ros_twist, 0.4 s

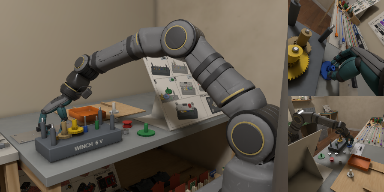R 573 215 27, 0 0 -100, 43 90 0, 20, tips 13 23 104, 20 56 105, 6 55 105. Base. Camera -160 508 290, 73 -65 -20, -67 -75 -1

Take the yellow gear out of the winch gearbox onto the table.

twist: {linear: {x: -0.002, y: 0.000, z: 0.031}, angular: {x: 0.00, y: 0.00, z: -0.11}}
gripper: {position: 0.021}
thumb: {thumb_x: 0.000, thumb_y: 0.000, thumb_z: 0.000}
index: {index_x: 0.000, index_y: 0.000, index_z: 0.000}
middle: {middle_x: 0.000, middle_y: 0.000, middle_z: 0.000}
cmd_vel: {linear: {x: 0.000, y: 0.000}, angular: {z: 0.000}}
